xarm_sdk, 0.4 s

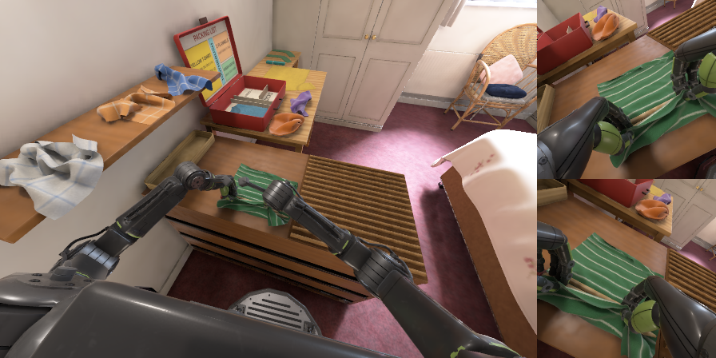R 446 99 728, -11 24 -97, 99 -10 -13, 0, tips 15 45 121, 20 56 125, 4 55 123, -12 51 121, -27 54 109. L 448 236 729, -15 -21 -97, -99 11 13, 0, tips 16 -42 122, 21 -56 124, 4 -59 124, -13 -65 121, -27 -56 109. Base. Head 12 50. Camera 97 18 1308, 63 13 -77, 21 -98 0
right.set_servo_cartesian([445.7, 99.0, 727.9, -172.1, -13.0, 82.2])
right.set_gripper_position(0)
right.move_thumb(15.4, 45.3, 121.1)
right.move_index(20.1, 56.4, 124.9)
right.move_middle(4.2, 55.4, 123.2)
right.move_ring(-11.9, 50.7, 121.0)
right.move_little(-27.2, 54.4, 109.0)
left.set_servo_cartesian([448.3, 235.7, 728.5, 172.2, -12.9, -94.4])
left.set_gripper_position(3)
left.move_thumb(15.8, -42.0, 122.1)
left.move_index(20.9, -55.7, 124.3)
left.move_middle(4.2, -59.1, 124.2)
left.move_ring(-12.9, -64.8, 121.1)
left.move_little(-27.4, -56.2, 109.4)
base.move(0.0, 0.0, 0.0)
head.move(11.9, 50.0)

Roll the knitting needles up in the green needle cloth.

right.set_servo_cartesian([437.8, 99.5, 726.2, -175.9, -13.2, 83.1])
right.move_thumb(17.0, 55.0, 117.0)
right.move_index(19.8, 46.2, 120.8)
right.move_middle(4.2, 54.4, 122.8)
right.move_ring(-11.9, 51.4, 121.0)
right.move_little(-27.3, 54.3, 109.1)
left.set_servo_cartesian([439.2, 236.6, 728.7, 176.1, -12.8, -95.2])
left.set_gripper_position(0)
left.move_thumb(16.0, -43.5, 121.3)
left.move_index(20.7, -54.2, 124.2)
left.move_middle(4.1, -59.5, 124.2)
head.move(11.8, 50.0)
